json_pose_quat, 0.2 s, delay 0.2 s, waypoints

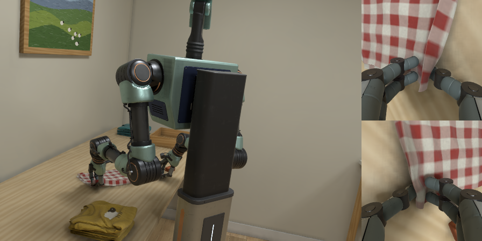R 386 -178 25, 44 17 -88, 90 -12 43, 9, tips 0 -14 145, 12 12 146, -12 13 146. L 409 178 27, 43 -19 -88, -90 -6 -43, 9, tips 0 13 145, 12 -12 146, -12 -12 146. Base. Camera -923 846 646, 75 -63 -19, -62 -77 12
{"right": {"position": [0.386, -0.178, 0.025], "rotation": [0.092, 0.713, 0.657, 0.227], "gripper": 0.009, "thumb": [0.000, -0.014, 0.145], "index": [0.012, 0.012, 0.146], "middle": [-0.012, 0.013, 0.146]}, "left": {"position": [0.409, 0.178, 0.027], "rotation": [0.088, -0.691, 0.681, -0.226], "gripper": 0.009, "thumb": [0.000, 0.013, 0.145], "index": [0.012, -0.012, 0.146], "middle": [-0.012, -0.012, 0.146]}, "base": [0.000, 0.000, 0.000]}

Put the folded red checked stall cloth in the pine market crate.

{"right": {"position": [0.383, -0.179, 0.027], "rotation": [0.037, 0.719, 0.675, 0.159], "gripper": 0.022, "thumb": [0.000, -0.021, 0.146], "index": [0.012, 0.018, 0.146], "middle": [-0.012, 0.018, 0.147]}, "left": {"position": [0.404, 0.179, 0.027], "rotation": [0.027, -0.697, 0.698, -0.160], "gripper": 0.022, "thumb": [0.000, 0.021, 0.145], "index": [0.012, -0.020, 0.147], "middle": [-0.012, -0.018, 0.146]}}
